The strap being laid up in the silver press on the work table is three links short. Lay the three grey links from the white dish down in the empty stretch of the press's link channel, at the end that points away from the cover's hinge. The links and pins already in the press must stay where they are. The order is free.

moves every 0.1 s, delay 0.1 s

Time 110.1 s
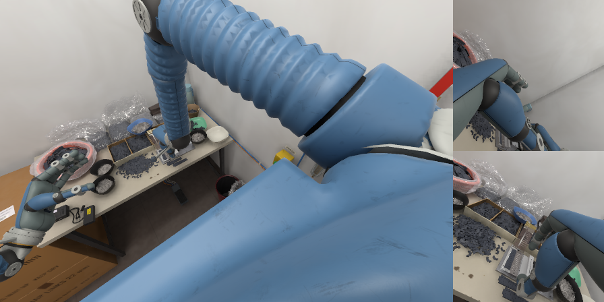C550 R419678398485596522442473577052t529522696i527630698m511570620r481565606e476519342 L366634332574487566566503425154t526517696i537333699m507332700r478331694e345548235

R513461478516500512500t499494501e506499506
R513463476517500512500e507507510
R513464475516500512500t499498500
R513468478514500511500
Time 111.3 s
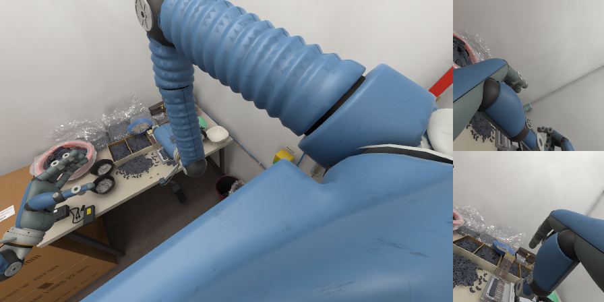C550 R425653390463577552455436562063t527514698i526636700m511570620r481565606e476519346 L366633337575487565566503425154t526517696i537333699m507332700r478331694e343547241

hold
hold
hold
hold
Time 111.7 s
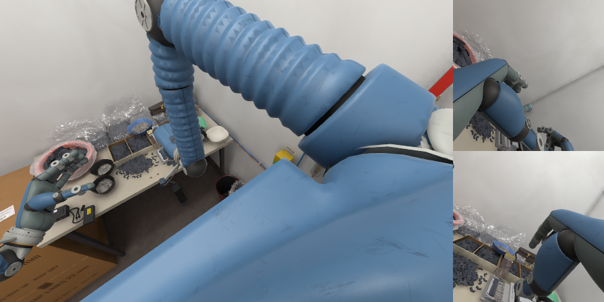C550 R425653390463577552455436562063t527514698i526636700m511570620r481565606e476519346 L366633337575487565566503425154t526517696i537333699m507332700r478331694e343547241

hold
hold
hold
hold
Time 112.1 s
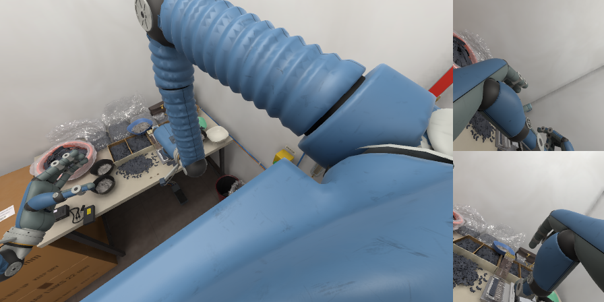C550 R425653390463577552455436562063t527514698i526636700m511570620r481565606e476519346 L366633337575487565566503425154t526517696i537333699m507332700r478331694e343547241

done
